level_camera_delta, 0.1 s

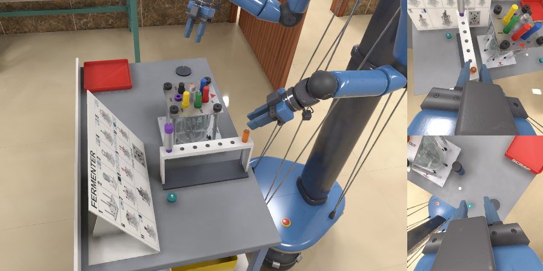R 8 731 1235, -25 90 -34, -81 0 59, 40. L 196 725 774, -71 70 7, 10 0 100, 25. Base. Camera 959, 5 72 70, 100 -7 0

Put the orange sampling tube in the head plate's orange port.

R500500500 L494527501499499499500 B500500500
